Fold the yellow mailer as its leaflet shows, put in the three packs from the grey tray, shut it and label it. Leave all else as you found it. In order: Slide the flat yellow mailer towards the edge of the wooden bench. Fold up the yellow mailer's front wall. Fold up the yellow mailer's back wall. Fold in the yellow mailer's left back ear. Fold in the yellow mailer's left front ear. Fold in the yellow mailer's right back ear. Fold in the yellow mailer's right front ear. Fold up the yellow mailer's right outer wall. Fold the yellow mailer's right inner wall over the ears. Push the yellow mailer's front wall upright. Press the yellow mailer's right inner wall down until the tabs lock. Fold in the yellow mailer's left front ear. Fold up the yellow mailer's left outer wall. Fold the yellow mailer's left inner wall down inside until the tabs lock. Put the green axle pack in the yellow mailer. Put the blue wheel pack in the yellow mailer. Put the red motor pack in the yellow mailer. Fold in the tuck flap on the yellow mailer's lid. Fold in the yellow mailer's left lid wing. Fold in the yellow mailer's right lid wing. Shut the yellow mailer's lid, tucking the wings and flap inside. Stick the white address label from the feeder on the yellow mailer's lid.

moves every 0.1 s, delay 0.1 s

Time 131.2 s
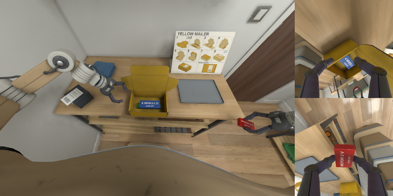C558 R627630292466593516458500409040t500472646i500528646e641540233 L464620331548587513542464584053t500535646i500466647e388566292 E505557

R434490525500491500500
R435491524500491500500
R435491525500491501500
R435491525500491501500e486504544
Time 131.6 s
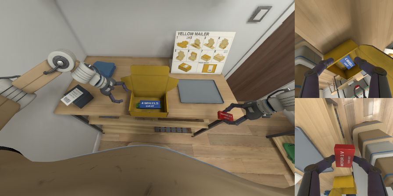C558 R601627303465593511470500405040t500472646i500528646e639543246 L464620331548587513542465584053t500535646i500466647e388566292 E505557

R435490524500491500500e481504548
R435490524501491500500e476504550
R435491524500491501500
R436492524500491501500
